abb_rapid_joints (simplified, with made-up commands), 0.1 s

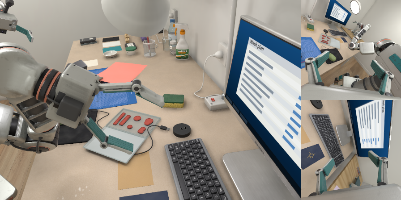R joints 49 11 58 135 30 -133 106, 377 -743 288, 47 -70 -54, 35 -41 84, 122. L joints 62 23 -30 90 -98 106 -57, 529 35 337, -31 -90 -29, -89 17 43, 144. Torso joints 233. Camera 100 -976 582, 67 51 -54, 57 -82 -7
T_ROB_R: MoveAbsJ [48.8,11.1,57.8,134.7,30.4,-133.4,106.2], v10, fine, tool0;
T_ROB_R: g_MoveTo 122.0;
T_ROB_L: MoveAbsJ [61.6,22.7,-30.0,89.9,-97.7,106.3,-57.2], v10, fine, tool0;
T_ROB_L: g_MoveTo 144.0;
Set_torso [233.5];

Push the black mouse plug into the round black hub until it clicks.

T_ROB_R: MoveAbsJ [42.5,8.2,50.5,132.4,33.2,-129.5,101.2], v400, fine, tool0;
T_ROB_R: g_MoveTo 114.7;
